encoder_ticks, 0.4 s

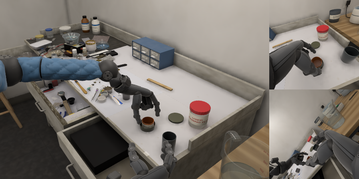R joints 40 8 -73 112 -40 -67 162, 501 118 116, 54 84 0, 84 -53 -13, 72, tips 17 2 124, 28 91 125, 6 90 124, -17 91 121. L joints 85 58 -84 88 83 -43 41, 642 293 48, -4 -42 -91, -100 -3 6, 41, tips 17 -7 124, 27 -85 125, 6 -44 75, -13 -40 67. Torso joints 281. Camera 207 -216 567, 51 68 -52, 80 -60 -1
2509,2145,1216,3326,1588,1289,3886,72,17,2,124,28,91,125,6,90,124,-17,91,121,3015,2711,1090,3048,2987,1557,2512,41,17,-7,124,27,-85,125,6,-44,75,-13,-40,67,281

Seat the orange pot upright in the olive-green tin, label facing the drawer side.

2508,2145,1216,3325,1588,1289,3886,72,17,2,124,28,91,125,6,90,124,-16,91,121,3095,2774,1099,3158,2997,1474,2570,41,17,-7,124,27,-86,125,6,-43,75,-13,-41,66,281
